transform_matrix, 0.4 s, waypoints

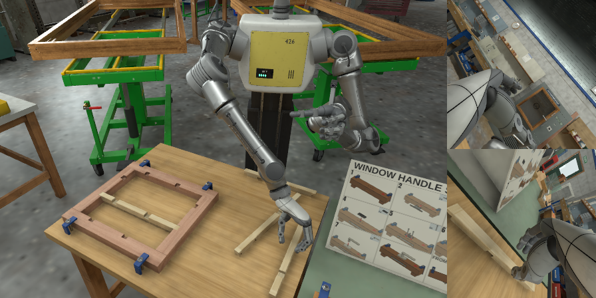R 693 67 73, 36 -14 -92, 36 93 -1, 36, tips 14 25 134, 25 77 135, 7 76 135, -11 77 131. L 606 73 453, 50 -85 16, -84 -52 -14, 104, tips 9 10 133, 25 -112 135, 6 -113 135, -11 -113 131. Base. Camera 1316 -57 821, -82 -11 -56, -13 99 0
right matrix: -0.861 0.358 0.360 0.693 0.328 0.934 -0.145 0.067 -0.388 -0.007 -0.922 0.073; gripper: 0.036; thumb: 0.014 0.025 0.134; index: 0.025 0.077 0.135; middle: 0.007 0.076 0.135; ring: -0.011 0.077 0.131
left matrix: -0.201 -0.841 0.502 0.606 0.066 -0.523 -0.850 0.073 0.977 -0.138 0.160 0.453; gripper: 0.104; thumb: 0.009 0.010 0.133; index: 0.025 -0.112 0.135; middle: 0.006 -0.113 0.135; ring: -0.011 -0.113 0.131
base: 0.000 0.000 0.000

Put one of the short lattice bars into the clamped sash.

right matrix: -0.861 0.351 0.368 0.694 0.321 0.936 -0.141 0.067 -0.394 -0.004 -0.919 0.019; gripper: 0.037; thumb: 0.014 0.024 0.134; index: 0.025 0.078 0.136; middle: 0.006 0.077 0.135
left matrix: -0.202 -0.841 0.502 0.606 0.065 -0.523 -0.850 0.073 0.977 -0.139 0.160 0.453
